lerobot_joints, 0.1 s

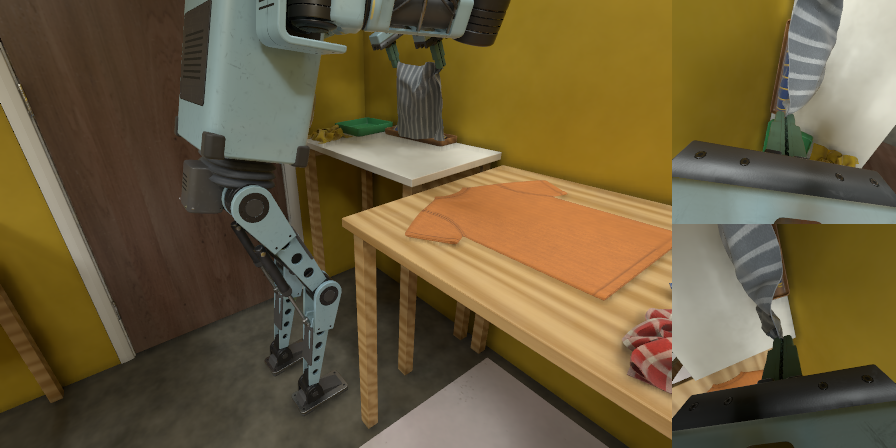R joints 97 27 -69 103 60 -99 -22, 543 -104 1073, 43 0 -90, 90 -1 43, 2. L joints 100 27 -73 101 63 -96 -22, 548 100 1075, 41 0 -91, -91 2 -41, 2. Torso joints 475. Base. Camera -351 -909 1127, 46 77 -44, 84 -54 -6
{"right_j1.pos": 96.9, "right_j2.pos": 26.7, "right_j3.pos": -69.1, "right_j4.pos": 102.9, "right_j5.pos": 59.9, "right_j6.pos": -99.4, "right_j7.pos": -21.7, "right_grip.pos": 2, "left_j1.pos": 100.5, "left_j2.pos": 26.9, "left_j3.pos": -73.1, "left_j4.pos": 101.1, "left_j5.pos": 63.2, "left_j6.pos": -96.3, "left_j7.pos": -22.3, "left_grip.pos": 2, "t1.pos": 475.0, "forward.pos": 0.0, "left.pos": 0.0, "turn_left.pos": 0.0}

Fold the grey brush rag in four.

{"right_j1.pos": 96.9, "right_j2.pos": 26.7, "right_j3.pos": -69.1, "right_j4.pos": 103.0, "right_j5.pos": 59.9, "right_j6.pos": -99.4, "right_j7.pos": -21.6, "right_grip.pos": 3, "left_j1.pos": 100.5, "left_j2.pos": 26.9, "left_j3.pos": -73.1, "left_j4.pos": 101.2, "left_j5.pos": 63.2, "left_j6.pos": -96.3, "left_j7.pos": -22.3, "left_grip.pos": 2, "t1.pos": 475.0, "forward.pos": 0.1, "left.pos": 0.1, "turn_left.pos": 0.0}
